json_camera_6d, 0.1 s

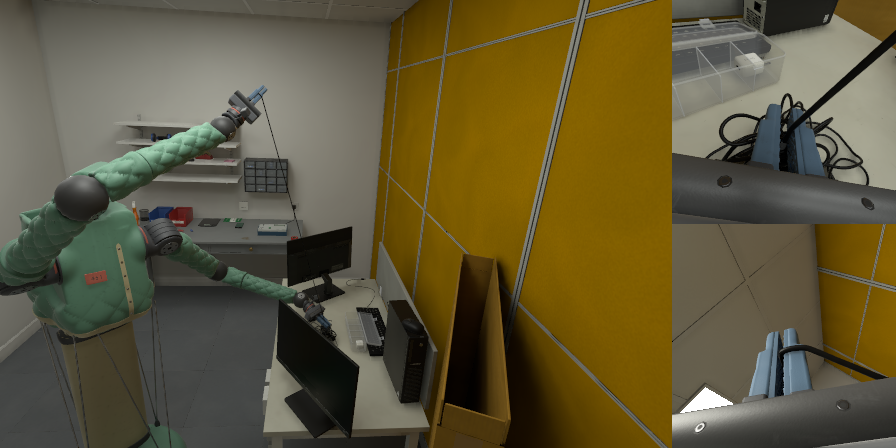R -266 -486 1336, 62 -75 24, 69 66 30, 3. L -45 535 1953, 72 55 -43, -63 23 -74, 8. Camera 1236, 4 -94 -33
{"right": {"position": [-0.266, -0.486, 1.336], "rotation": [0.386, 0.019, -0.922, 0.686, 0.662, 0.301], "gripper": 0.003}, "left": {"position": [-0.045, 0.535, 1.953], "rotation": [0.303, -0.805, -0.510, -0.628, 0.234, -0.742], "gripper": 0.008}}

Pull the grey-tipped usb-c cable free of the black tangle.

{"right": {"position": [-0.268, -0.497, 1.329], "rotation": [0.380, 0.012, -0.925, 0.693, 0.659, 0.293], "gripper": 0.000}, "left": {"position": [-0.046, 0.539, 1.956], "rotation": [0.304, -0.805, -0.509, -0.626, 0.234, -0.744], "gripper": 0.009}}
